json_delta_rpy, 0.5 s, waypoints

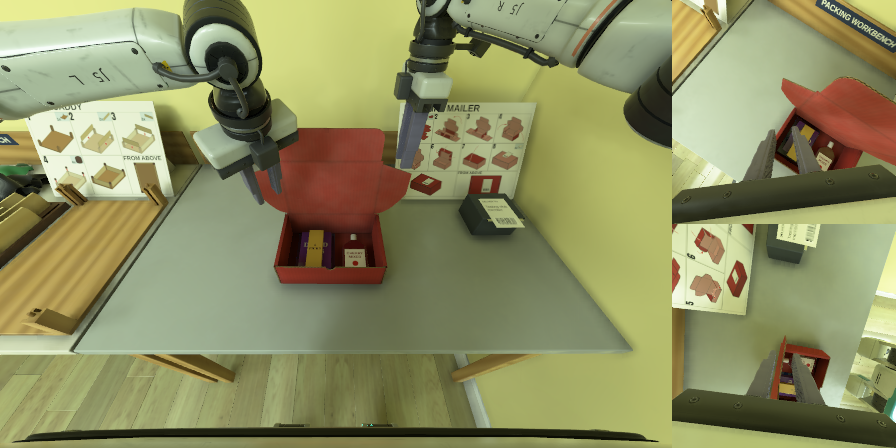R 590 -152 256, -4 0 -100, -100 -4 4, 30. L 492 136 241, 30 12 -95, 65 -75 11, 30. Base. Head 0 48. Camera 149 0 527, 67 0 -74, 0 -100 0

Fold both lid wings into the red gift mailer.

{"right": {"position": {"x": 0.1, "y": 0.0, "z": 0.0}}, "left": {"position": {"x": 44.8, "y": 53.5, "z": 45.8}, "rotation": {"roll": -4.7, "pitch": 9.1, "yaw": 22.6}}, "base": {"forward": -0.1, "left": -0.1, "turn_left": 0.0}, "head": {"pan": -0.1, "tilt": 0.0}}
